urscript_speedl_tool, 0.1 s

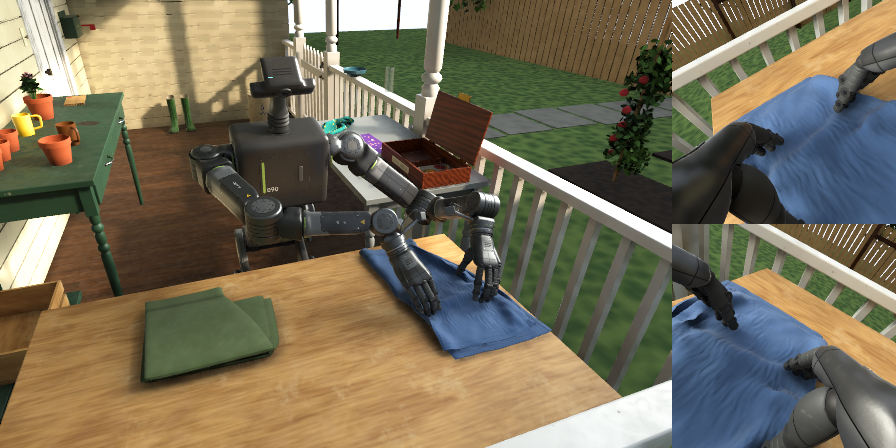R 228 730 900, 24 97 9, 45 -3 -89, 96, tips 15 -13 123, 21 104 125, 4 106 126, -13 107 122, -28 104 102. L 359 727 942, -26 96 -9, -18 4 98, 96, tips 15 13 123, 21 -105 124, 4 -106 126, -13 -107 122, -28 -104 102. Base. Camera 756, 0 50 87, 100 0 0

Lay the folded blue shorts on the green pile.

speedl(in_tool([0.000, 0.000, 0.000, -0.04, 0.02, -0.03]), a=5) # right
rq_move(0) # right
set_thumb([0.000, 0.000, 0.000]) # right
set_index([0.000, 0.000, 0.000]) # right
set_middle([0.000, 0.000, 0.000]) # right
set_ring([0.000, 0.000, 0.000]) # right
set_little([0.000, 0.000, 0.000]) # right
speedl(in_tool([0.000, 0.000, 0.000, 0.00, 0.00, 0.00]), a=5) # left
rq_move(0) # left
set_thumb([0.000, 0.000, 0.000]) # left
set_index([0.000, 0.000, 0.000]) # left
set_middle([0.000, 0.000, 0.000]) # left
set_ring([0.000, 0.000, 0.000]) # left
set_little([0.000, 0.000, 0.000]) # left
set_base([0.000, 0.000, 0.00])
